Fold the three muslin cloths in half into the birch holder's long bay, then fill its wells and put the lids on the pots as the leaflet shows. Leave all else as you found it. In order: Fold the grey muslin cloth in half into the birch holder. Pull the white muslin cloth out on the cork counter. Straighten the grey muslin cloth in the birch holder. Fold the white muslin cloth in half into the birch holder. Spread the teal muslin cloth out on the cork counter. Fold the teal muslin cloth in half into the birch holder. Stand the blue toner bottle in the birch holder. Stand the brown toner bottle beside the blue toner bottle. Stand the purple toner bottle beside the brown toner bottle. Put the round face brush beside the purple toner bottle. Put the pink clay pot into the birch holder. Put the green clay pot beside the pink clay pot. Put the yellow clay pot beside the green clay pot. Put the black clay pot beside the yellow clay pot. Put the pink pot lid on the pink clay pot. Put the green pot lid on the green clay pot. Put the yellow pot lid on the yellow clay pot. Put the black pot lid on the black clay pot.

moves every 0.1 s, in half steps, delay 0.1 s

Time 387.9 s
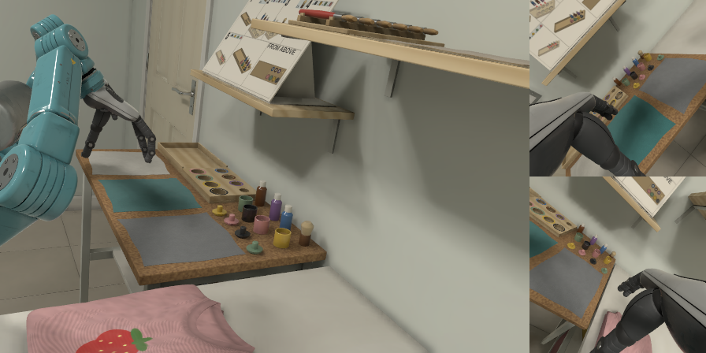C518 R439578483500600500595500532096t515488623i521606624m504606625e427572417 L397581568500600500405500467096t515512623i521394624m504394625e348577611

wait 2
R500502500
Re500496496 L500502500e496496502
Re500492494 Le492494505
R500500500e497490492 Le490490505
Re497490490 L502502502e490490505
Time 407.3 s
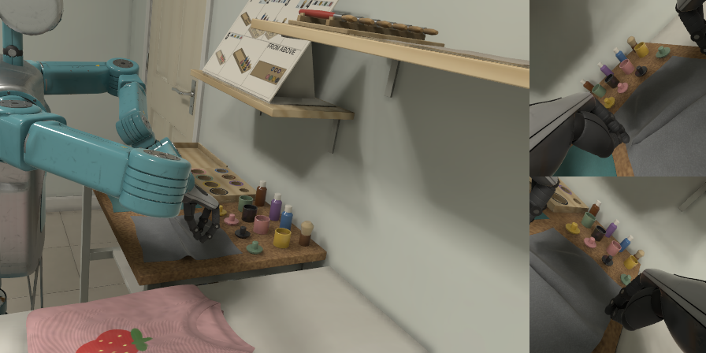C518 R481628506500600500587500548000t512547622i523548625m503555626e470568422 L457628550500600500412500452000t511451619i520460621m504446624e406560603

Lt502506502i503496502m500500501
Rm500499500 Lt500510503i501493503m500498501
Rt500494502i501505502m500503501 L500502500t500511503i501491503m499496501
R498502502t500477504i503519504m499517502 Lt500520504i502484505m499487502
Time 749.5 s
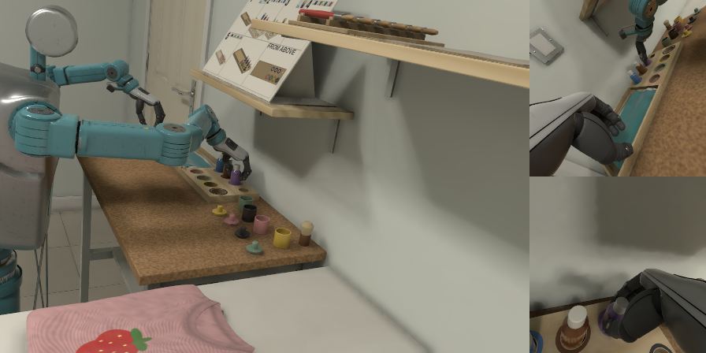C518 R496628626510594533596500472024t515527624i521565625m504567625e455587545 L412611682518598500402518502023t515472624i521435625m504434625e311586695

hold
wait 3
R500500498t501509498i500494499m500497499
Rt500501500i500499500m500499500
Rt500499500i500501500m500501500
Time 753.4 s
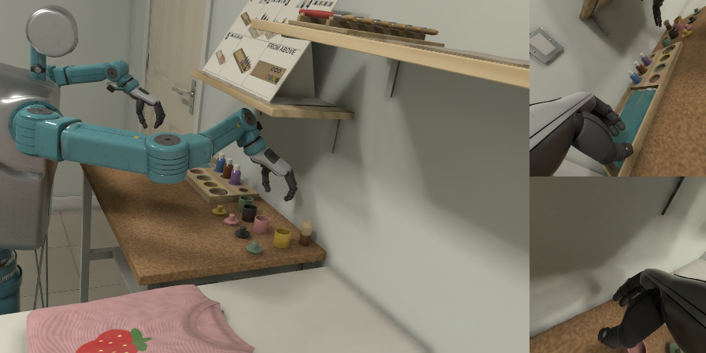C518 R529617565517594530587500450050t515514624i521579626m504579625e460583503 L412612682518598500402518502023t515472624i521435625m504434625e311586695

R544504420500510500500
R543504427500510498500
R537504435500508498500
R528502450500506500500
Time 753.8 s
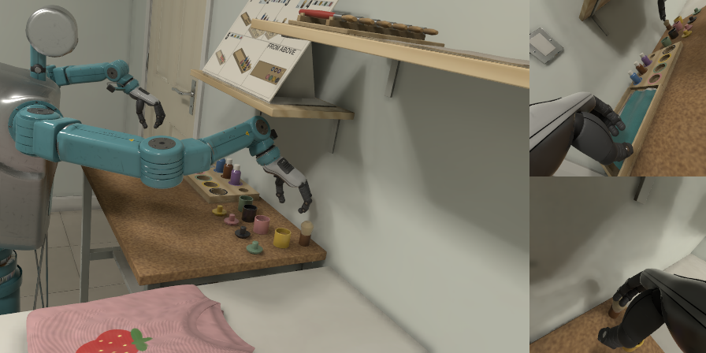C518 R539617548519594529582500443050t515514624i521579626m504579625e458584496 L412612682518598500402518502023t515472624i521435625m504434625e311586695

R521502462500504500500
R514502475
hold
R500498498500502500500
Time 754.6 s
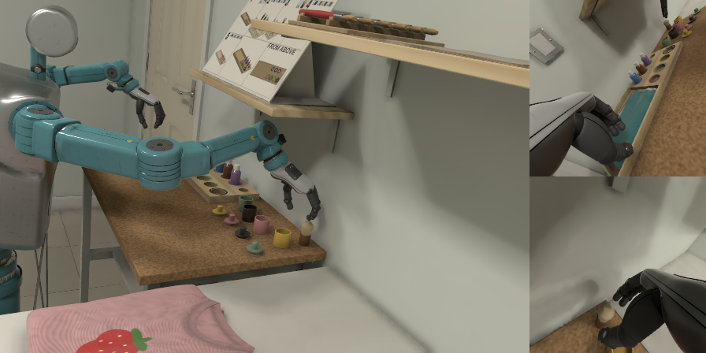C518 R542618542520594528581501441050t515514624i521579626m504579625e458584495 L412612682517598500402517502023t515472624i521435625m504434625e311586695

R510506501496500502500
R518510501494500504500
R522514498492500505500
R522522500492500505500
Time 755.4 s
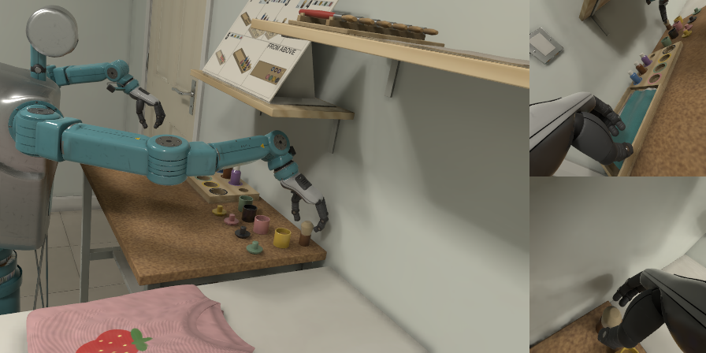C518 R549627542515597521581500441050t515514624i521579626m504579625e460585505 L412611682518598500402518502023t515472624i521435625m504434625e311586695

R500532500
R500524500
R500516500
R500508500
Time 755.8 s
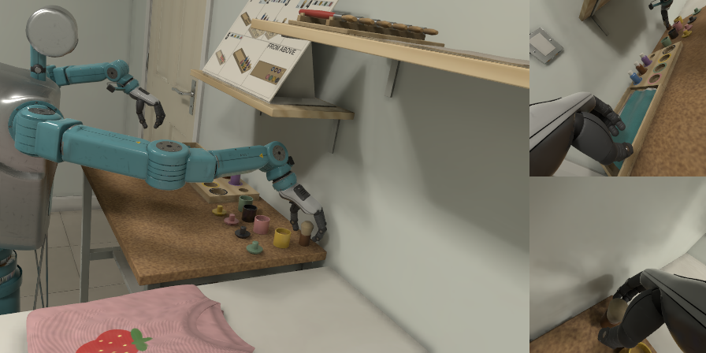C518 R549632542515597521581500441050t515514624i521579626m504579625e460588505 L412612682517598500402517502023t515472624i521435625m504434625e311586695

hold
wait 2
Rt500505500i500495500m500495500
hold
Rt500505500i500495500
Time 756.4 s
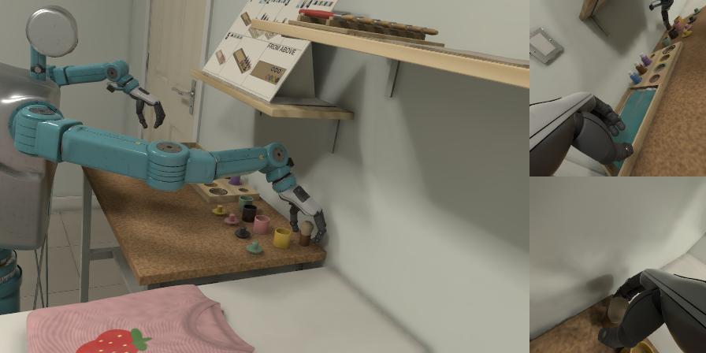C518 R549633542515597521581500441045t515516625i521577626m504577625e460588505 L412612682517598500402517502023t515472624i521435625m504434625e311586695

Rt500504500i500494500m500496500
Rt500504500i500494500m500496500
Rt500504500i500494500m500496500
Rt500505500i500494500m500496500
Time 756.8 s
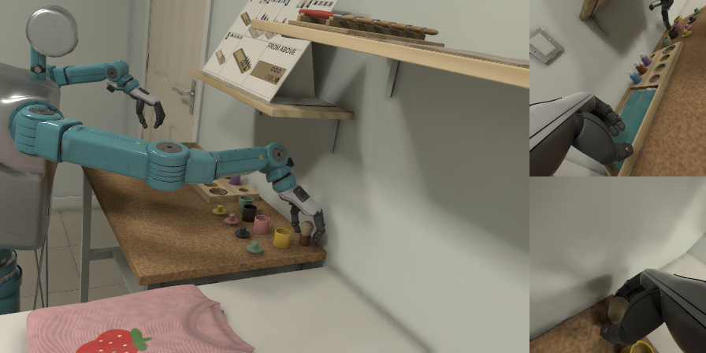C518 R549633542515597521581500441036t515521625i521571626m504572625e460588505 L412612682517598500402517502023t515472624i521435625m504434625e311586695

Rt500505500i500494500m500496500
Rt500505500i500494500m500496500
Rt500505500i500494500m500496501
Rt500500499i500499500m500496501
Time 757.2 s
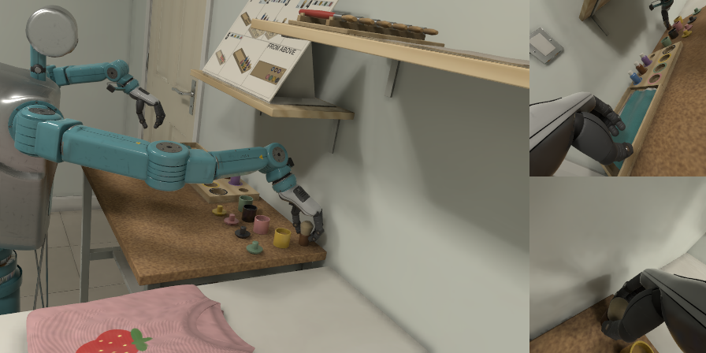C518 R549633542515597521581500441025t515526625i521564626m505567625e460588505 L412612682517598500402517502023t515472624i521435625m504434625e311586695

Ri500500499m500495500
Rt501507498i500494498m500499499
Rt501514497i499490497m500499498
Rt501515497m500498498
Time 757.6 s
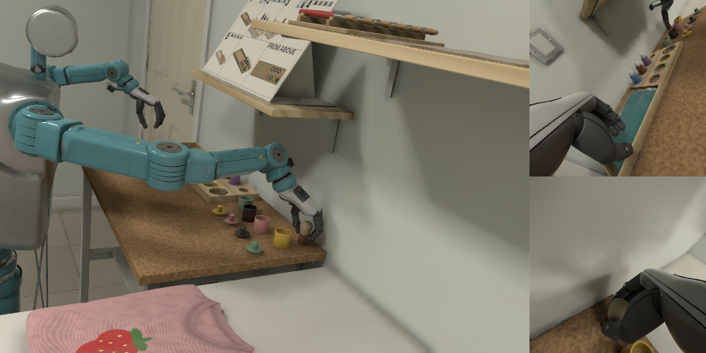C518 R549633542515597521581500441023t515525624i521562625m505565626e460588505 L412612682517598500402517502023t515472624i521435625m504434625e311586695

hold
Ri500491498
Rm500496499
Ri500490497
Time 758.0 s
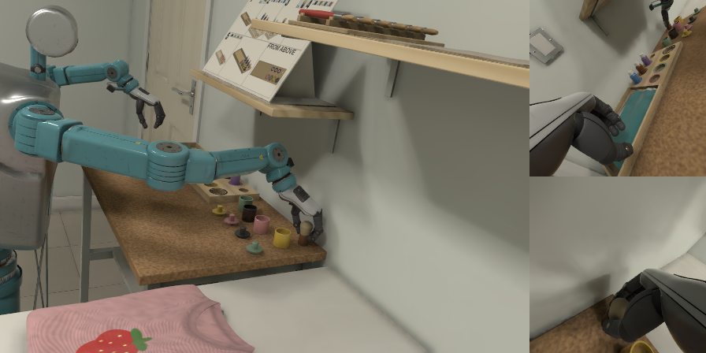C518 R549633542515597521581500441021t515527624i521562626m504565625e460588505 L412612682517598500402517502023t515472624i521435625m504434625e311586695

Rt501513497
hold
Rt502514497
hold
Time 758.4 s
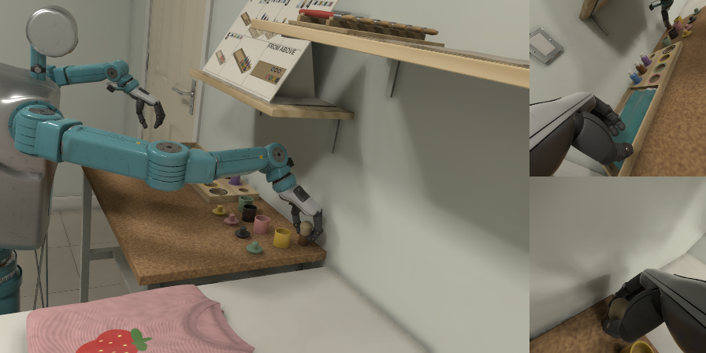C518 R549633542515597521581500441021t514527624i522561626m504565625e460588505 L412612682517598500402517502023t515472624i521435625m504434625e311586695

Rm500495498
Rt502515496i498490497
hold
hold
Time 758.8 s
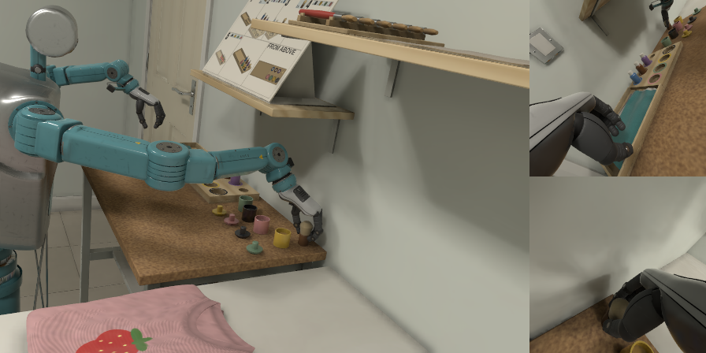C518 R549633542515597521581500441020t515528624i521561626m504565625e460588505 L412612682517598500402517502023t515472624i521435625m504434625e311586695

R500490500t502516496i499489496
R500476500500498500500
R498462502
R493454509500496500500
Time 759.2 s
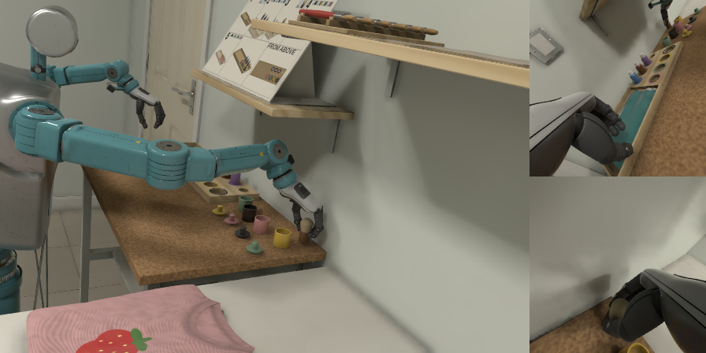C518 R549630542515597521581500442020t515528624i521561626m504565625e460587504 L412612682517598500402517502023t515472624i521435625m504434625e311586695

R482458529500494500500
R472466548500494502500
R465482563500494502500
R463494569500494500500
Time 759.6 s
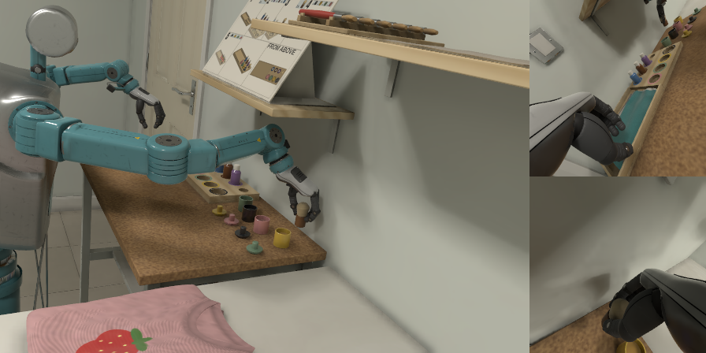C518 R544622549514597521584500445020t515528624i521561626m504565625e460584505 L412612682517598500402517502023t515472624i521435625m504434625e311586695

R461500569500494500500e503496520
R461502571500492500500e502494522
R461500571500494500500
R461500569500494500500
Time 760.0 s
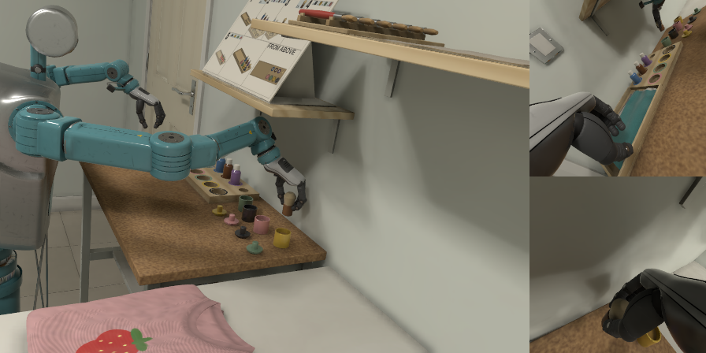C518 R536622564514597522586500449020t515528624i521561626m504565625e461583509 L412611682517598500402517502023t515472624i521435625m504434625e311586695

R461502569500494502500
R461502571500494502500
R461500569500494500500
R461500569500492500500e499496536
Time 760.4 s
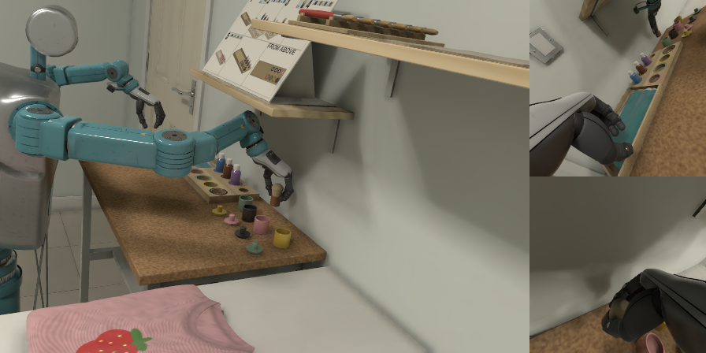C518 R526622580512597523588500453020t515528624i521561626m504565625e461584518 L412612682517598500402517502023t515472624i521435625m504434625e311586695

R461500567500490500500e499494536
R459500567500490500500e497496536
R455502568500488500500
R455502566500486500500
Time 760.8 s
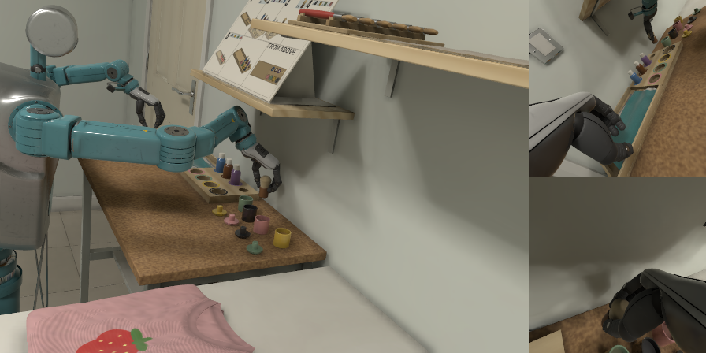C518 R518622593511597523591500459020t515528624i521561626m504565625e460583524 L412611682517598500402517502023t515472624i521435625m504434625e311586695

R455504564500486502500
R456504561502488502500
R460508555502490500500
R467512545500492500500
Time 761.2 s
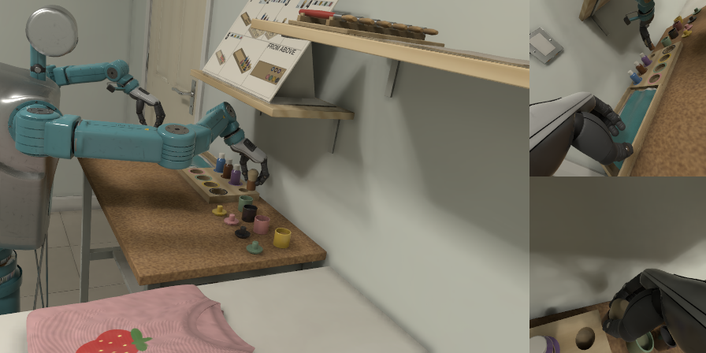C518 R508623607508597525595500469020t515528624i521561626m504565625e459585533 L412612682517598500402517502023t515472624i521435625m504434625e311586695

R476514534500494500500e496500522
R484512523500496500500
R491504513
R496500502500498500500
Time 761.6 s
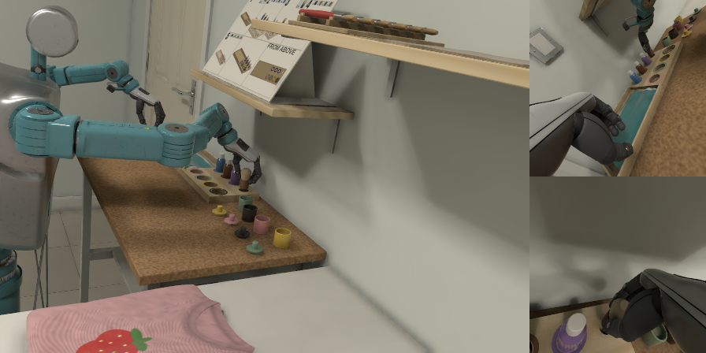C518 R504625613507597525596500472020t515528624i521561626m504565625e458585537 L412612682517598500402517502023t515472624i521435625m504434625e311586695

R500500500
hold
hold
hold
hold
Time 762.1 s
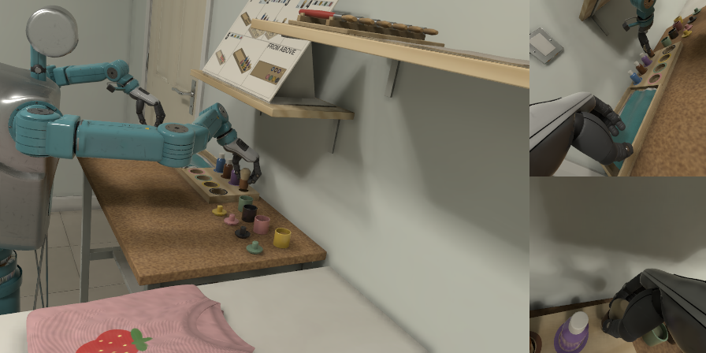C518 R504625613507597525596500472020t515528624i521561626m504565625e458585537 L412612682517598500402517502023t515472624i521435625m504434625e311586695

R500502498
R502504498
R502506500
R500508500
R498510500
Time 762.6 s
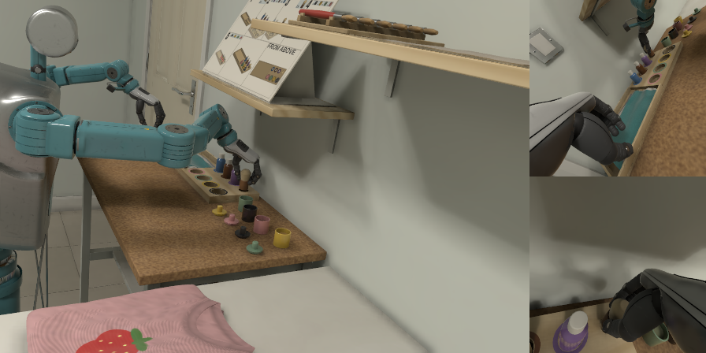C518 R504626613507597525596500472020t515528624i521561626m504565625e458586537 L412612682517598500402517502023t515472624i521435625m504434625e311586695

R500510500
R500510500
R500508500
R500508500
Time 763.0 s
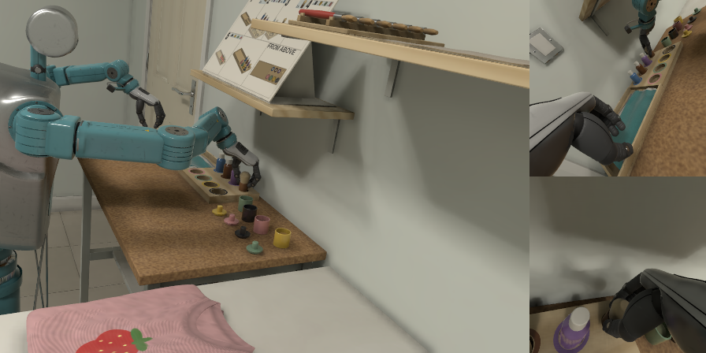C518 R504628613507597525596500472020t515528624i521561626m504565625e458587537 L412612682517598500402517502023t515472624i521435625m504434625e311586695

R500510500
R500510500
R500510500
R500510500
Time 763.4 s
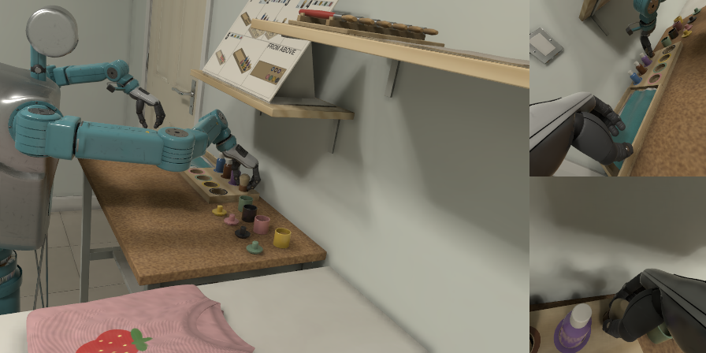C518 R504630613507597525596500472020t515528624i521561626m504565625e458588537 L412612682517598500402517502023t515472624i521435625m504434625e311586695

R500508500
R500506500
hold
R500500500
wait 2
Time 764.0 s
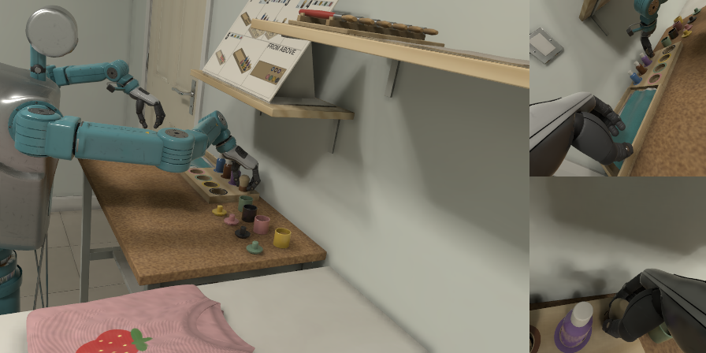C518 R504631613507597525596500472020t515527624i521561625m504565625e458588537 L412612682517598500402517502023t515472624i521435625m504434625e311586695

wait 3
Rt501512497i500492497m501497499
Rt500503499i500498499m500499500
Rt500499500i500501500m500501500
Rt500499500i499501500m500501500
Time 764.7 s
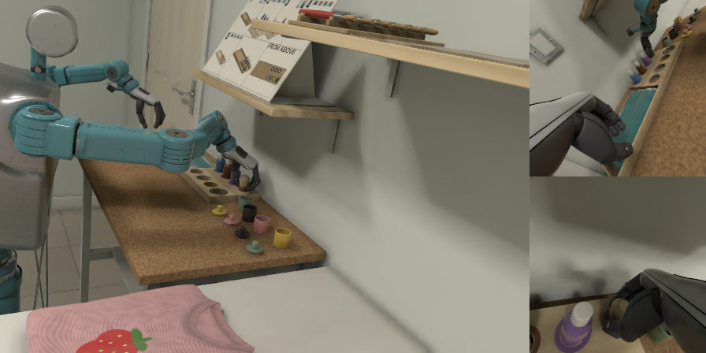C518 R504631613507597525596500472022t515527624i521561625m504565625e458588537 L412612682517598500402517502023t515472624i521435625m504434625e311586695

Rt500498500i500502500m500502500
Rt500498500i500502500m500503500
Rt500494500i500509500m500506500
Rt500490500i500514500m500511500
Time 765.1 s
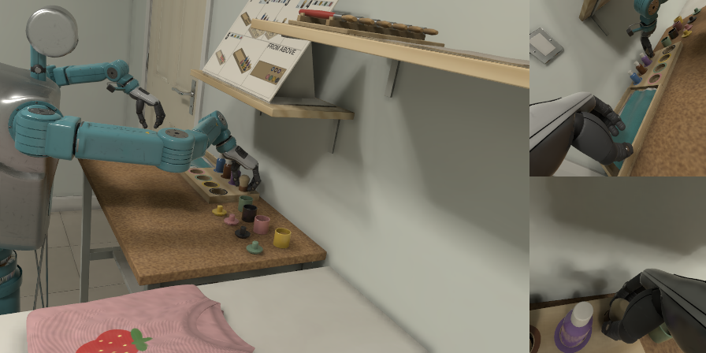C518 R504631613507597525596500472029t515523625i521565625m504569625e458588537 L412612682517598500402517502023t515472624i521435625m504434625e311586695

Rt501489500i500515500m500512500
Rt501493500m500508500
hold
Rt500499500
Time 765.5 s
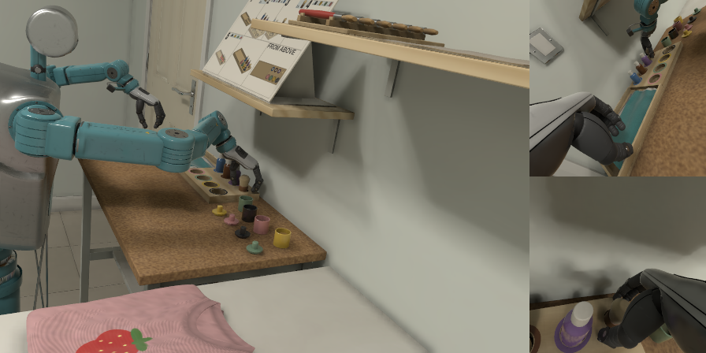C518 R504631613507597525596500472051t515514625i521580625m504580625e458588537 L412612682517598500402517502023t515472624i521435625m504434625e311586695

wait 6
R500498500
R500488500
R500474498
R500458498
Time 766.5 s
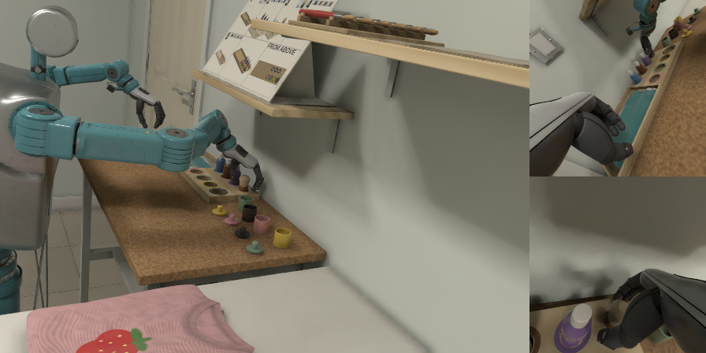C518 R504628613507597525596500472052t515513625i521580625m504580625e458587537 L412612682517598500402517502023t515472624i521435625m504434625e311586695

R499450492
R504456470496498500500
R512470445492496503500
R517484427490494503500
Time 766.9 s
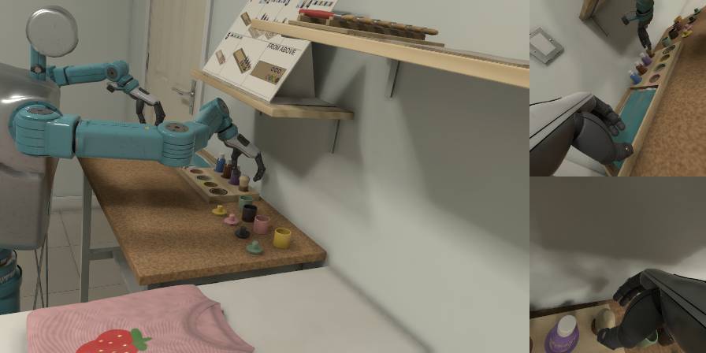C518 R504620608507597523596500473052t515513625i521580625m504580625e459584534 L412612682518598500402518502023t515472624i521435625m504434625e311586695

R518496420490492503500e509490429
R518502418490492503500
R518502418490492503500
R520506418488492503500
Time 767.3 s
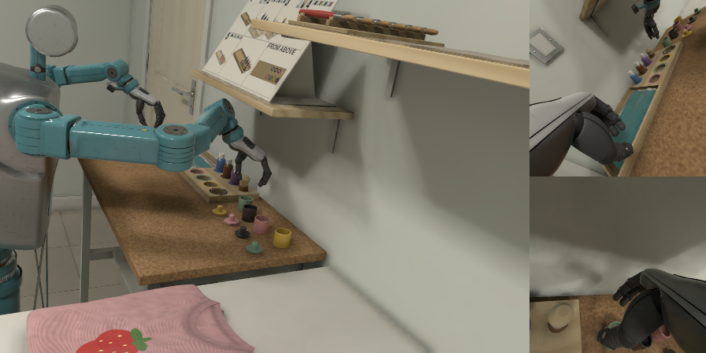C518 R509619589504599516598500479052t515513625i521580625m504580625e461582517 L412612682518598500402518502023t515472624i521435625m504434625e311586695

R522508418488492503500
R522512418490494503500
R522512420490494503500
R522512420488494503500e490496443
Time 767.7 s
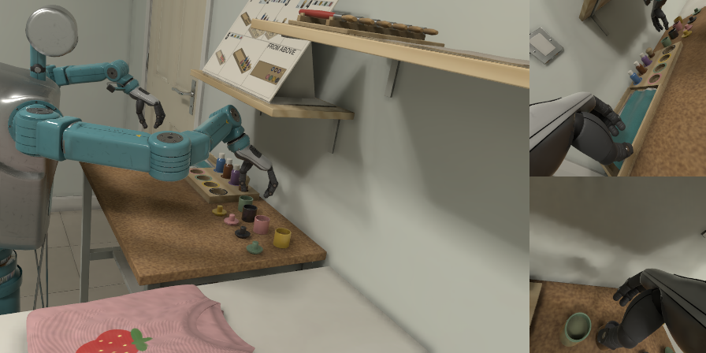C518 R513621574502600509599500484052t515513625i521580625m504580625e460583507 L412612682518598500402518502023t515472624i521435625m504434625e311586695

R522512422490494503500
R519510432492494501500
R516510445492496501500
R513508459494498500500
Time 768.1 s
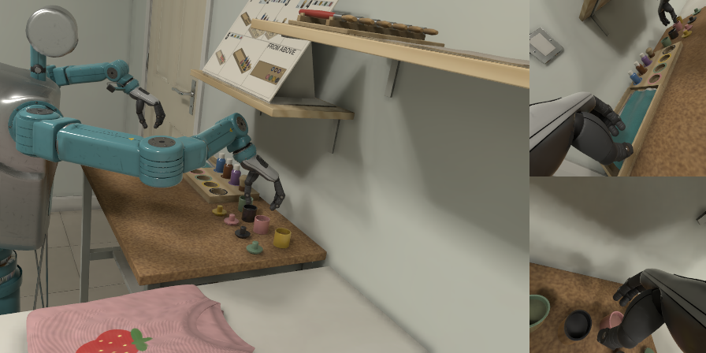C518 R517624558501600503599500488052t515513625i521580625m504580625e458583496 L412611682518598500402518502023t515472624i521435625m504434625e311586695

R510506471496498500500
R505502484
hold
hold
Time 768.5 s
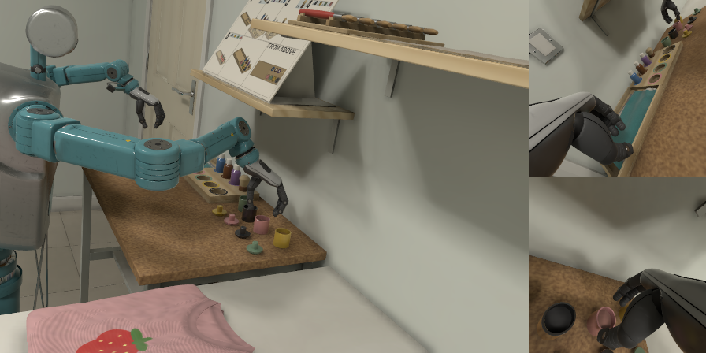C518 R519625553500600500599500489052t515513625i521580625m504580625e457584492 L412612682517598500402517502023t515472624i521435625m504434625e311586695

hold
R500504500t500498500i500503500m500502500
R502512498500500502500
R502520498m500502500
R502524498
